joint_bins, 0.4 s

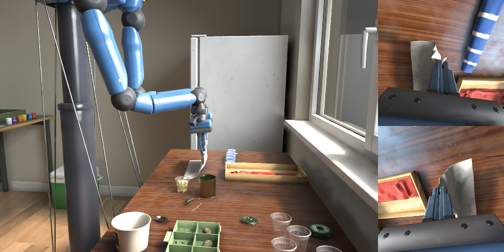R joints -37 11 84 -4 -90 -53, 446 39 886, 12 0 -99, -99 0 -12, 2. L joints 13 -5 103 2 -91 -103, 424 286 885, 12 0 -99, 99 0 12, 2. Torso joints 802. Base. Camera 619 -1282 1215, -17 97 -17, 98 17 0

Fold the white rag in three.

127 125 130 128 129 129 1 128 126 129 127 128 128 2 128 128 128 128
